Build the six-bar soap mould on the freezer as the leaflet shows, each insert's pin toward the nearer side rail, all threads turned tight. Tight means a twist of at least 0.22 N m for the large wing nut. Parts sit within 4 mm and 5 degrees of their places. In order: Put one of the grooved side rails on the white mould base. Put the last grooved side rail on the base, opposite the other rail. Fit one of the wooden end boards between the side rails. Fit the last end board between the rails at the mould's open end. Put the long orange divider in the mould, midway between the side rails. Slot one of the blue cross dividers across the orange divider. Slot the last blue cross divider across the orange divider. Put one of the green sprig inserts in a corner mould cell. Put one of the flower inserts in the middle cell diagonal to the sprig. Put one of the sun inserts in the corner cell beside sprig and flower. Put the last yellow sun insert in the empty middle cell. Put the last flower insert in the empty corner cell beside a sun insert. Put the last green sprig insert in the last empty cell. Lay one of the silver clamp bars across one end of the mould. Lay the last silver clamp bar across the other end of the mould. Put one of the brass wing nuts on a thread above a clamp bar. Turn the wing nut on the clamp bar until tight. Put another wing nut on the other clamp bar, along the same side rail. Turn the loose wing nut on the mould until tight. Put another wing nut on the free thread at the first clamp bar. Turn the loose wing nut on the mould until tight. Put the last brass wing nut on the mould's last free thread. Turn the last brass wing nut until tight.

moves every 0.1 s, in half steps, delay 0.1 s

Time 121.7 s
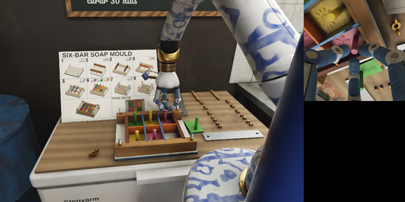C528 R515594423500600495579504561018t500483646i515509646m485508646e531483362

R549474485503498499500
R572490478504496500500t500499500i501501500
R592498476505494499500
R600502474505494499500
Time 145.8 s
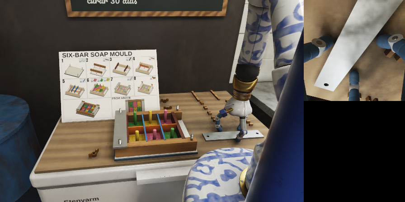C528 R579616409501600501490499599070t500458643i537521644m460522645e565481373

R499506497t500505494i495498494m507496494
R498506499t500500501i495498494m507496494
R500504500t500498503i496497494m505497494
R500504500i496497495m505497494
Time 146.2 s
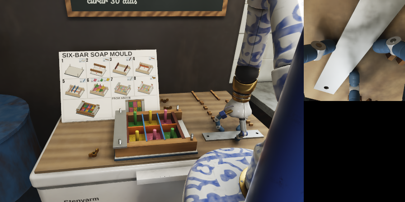C528 R579617409501600501490499599058t500461640i531518637m468519638e565481374

R500508500i500499500m505497496
R500510500m505497498
R500512500m504497499
Rt500502500i499499499m500499500
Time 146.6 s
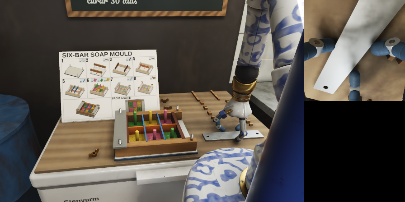C528 R579617409501600500490500599055t500460640i530517636m473517634e565482374

Rt500507498i495497498m502497499
Rt500510496i492495496m505496497
Rt500509497i493495497m506495497
Rt500510496i495495496m506495496
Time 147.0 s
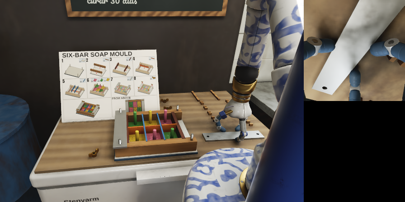C528 R579618408501600499490501599052t500461639i527517634m474516633e565482375

Ri497495497
R500504504m503495498
R500498504
R501490503
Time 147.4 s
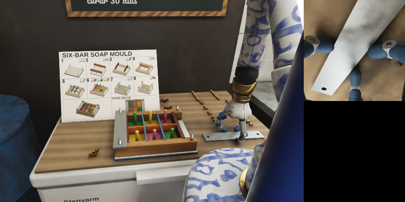C528 R579618408501600500490500599048t500460637i524516633m477516631e565482375

R500480500i500495499
R498472499502498501500
R498468499m501493498
R496462500500494500500
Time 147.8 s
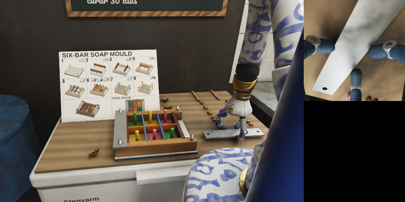C528 R578614409500600501489499599048t500461638i524517633m478517632e565479370

R485450498500486500500i496495497m503495498
R472440500500474500500e478472452
R452440499498456499500e476474451
R430448500498438499500
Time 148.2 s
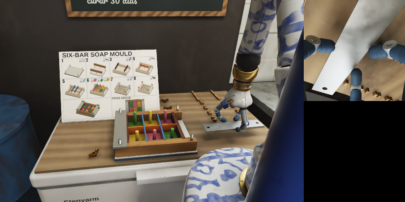C528 R574603409500600501475499597048t500461638i524517633m478517632e561473361

R414458499500422500500
R402466499500412500500
R396470498500408500500
R396470498500408500500
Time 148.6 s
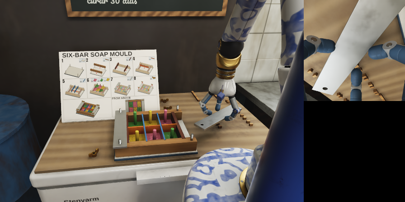C528 R555595409500600501425500566048t500462638i524517632m478517632e558470354

R402472499500412500500
R409476499500420500500
R426488499500434500500
R443502498499448502500
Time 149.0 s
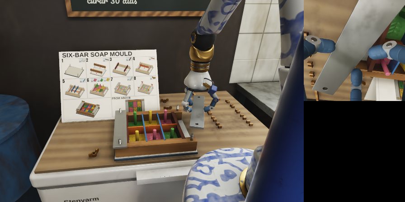C528 R537590409500600501401500516048t500462638i524517632m478517632e556470353

R463518499499466502500
R478526501500480500500
R490524501
R497516501500498500500
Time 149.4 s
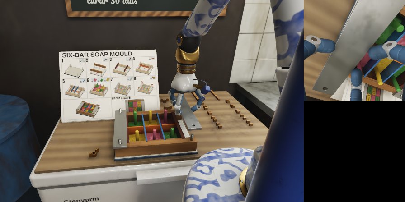C528 R527594409500600501401501487048t500462638i524517632m478517632e552472357

R501510498
R501508498
hold
R500502500
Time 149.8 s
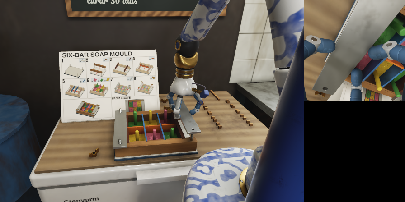C528 R527596408500600501401500487048t500462638i524517632m478517632e552473358

hold
hold
hold
R503502502501500503500
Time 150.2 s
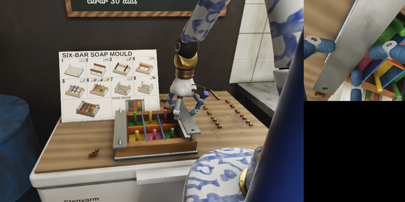C528 R527596408500600501401500487048t500462638i524517632m478517632e552473359

R504506505501500505500
R503506502500500504500
R500506500
R498508499
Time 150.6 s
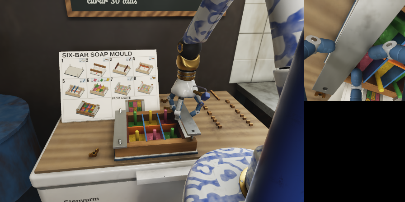C528 R528598409498600501401498487048t500462638i524517632m478517632e553474360

R500510500
R500514500
R500516500
R500518500
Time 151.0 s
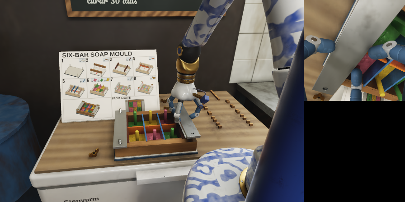C528 R527601409498600501401498487048t500462638i524517632m478517632e552475362

R500518500
R500516500
R500512500
hold
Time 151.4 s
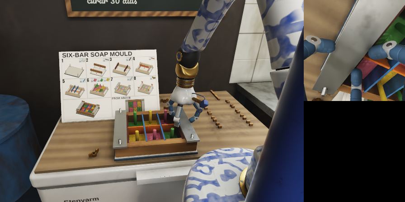C528 R527605409498600501401498487048t500462638i524517632m478517632e551477365

hold
Rt500507498i498496498m502496498
R500496500t500502499i499499499m501499499
R500494500t500499501i501500500m499500500
R500494500i501501500m499501500
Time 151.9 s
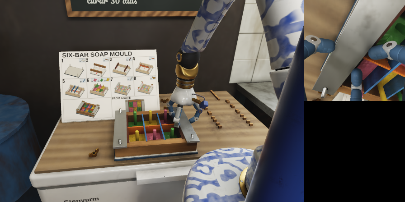C528 R527605409498600501401498487048t500461638i524517632m478517632e551477364

R501494498t500498502i502501500m498501500
R501494498t500497503i503501501m497502500
R500496500t500495505i507503507m493503506
R500494500t500493507i508503511m491503511
